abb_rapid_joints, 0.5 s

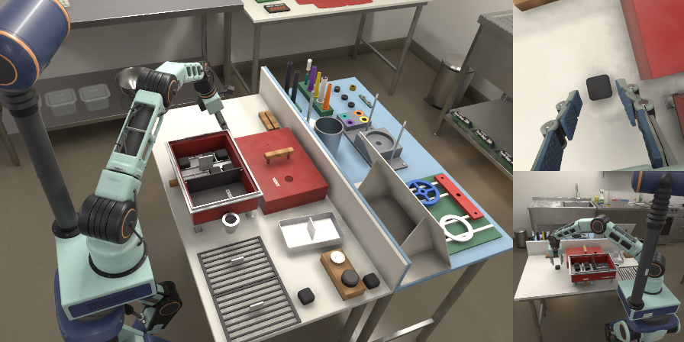R joints -54 58 1 61 -22 51 67, 501 526 872, 34 0 -94, 0 -100 0, 54. Torso joints 338. Base. Camera 68 -723 1940, 30 65 -70, 93 -37 6
MoveAbsJ [-53.8,58.0,1.4,61.0,-22.3,51.2,67.3], vmax, fine, tool0;
g_MoveTo 53.8;
Set_torso [338.1];
Set_base [0.0,0.0,0.0];

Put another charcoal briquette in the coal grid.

MoveAbsJ [-54.7,61.0,0.2,60.3,-22.2,49.6,70.5], vmax, fine, tool0;
Set_base [0.1,0.1,0.0];
